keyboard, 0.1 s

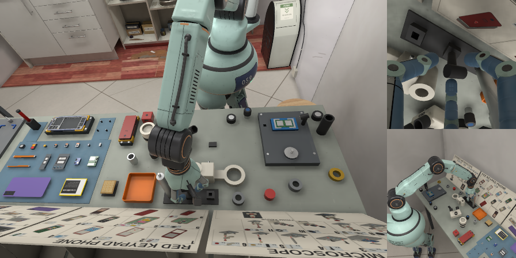R -97 624 257, 0 100 0, -100 0 6, 40, tips 0 -28 147, 24 14 147, -25 14 147. Base. Camera 1514, -10 79 61, 99 13 0

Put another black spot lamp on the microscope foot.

> f4
